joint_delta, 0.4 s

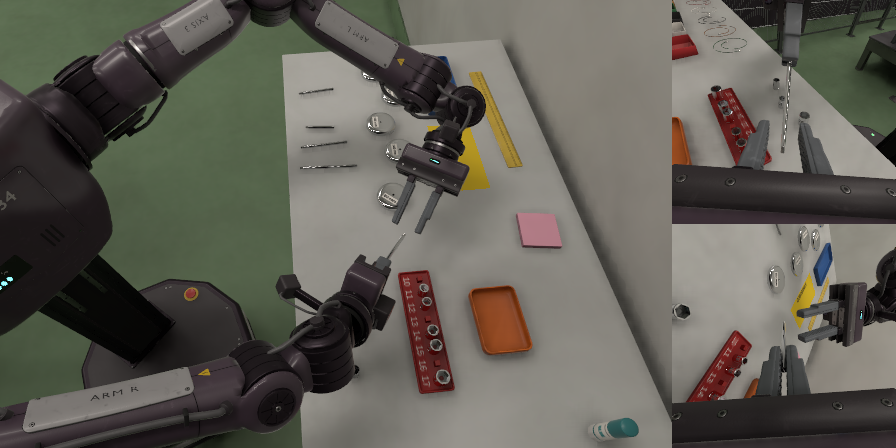R joints 108 -11 -129 61 13 34 -156, 525 302 1018, -10 84 -53, -6 53 85, 5. L joints -47 112 14 71 4 83 -112, 514 412 992, 11 -88 -46, -99 -12 0, 30. Torso joints 674. Camera 632 39 1623, -30 41 -86, 82 57 -1

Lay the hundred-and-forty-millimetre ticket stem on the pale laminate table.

R499500500499500501500495 L477499511509507483497488
